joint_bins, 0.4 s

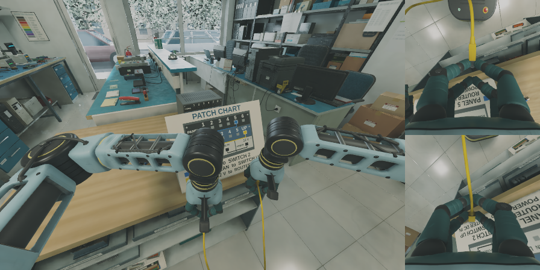R joints 104 54 -95 125 94 -89 -9, 402 -171 951, 10 -2 -99, 18 98 0, 0, tips 19 -4 129, 19 5 130, -19 10 130, -19 -13 131. L joints 90 20 -79 119 92 -100 10, 329 1 960, 5 0 -100, -1 100 0, 1, tips 19 8 130, 19 -9 130, -19 -5 130, -19 5 130. Torso joints 637. Base. Camera 140 0 1352, 80 2 -60, 2 -100 0

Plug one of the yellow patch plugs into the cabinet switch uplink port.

128 128 128 128 128 128 128 0 128 128 128 128 128 128 128 128 128 128 128 128 128 128 128 128 128 128 128 0 128 128 129 128 129 127 128 128 128 128 128 128 128 126 117 132
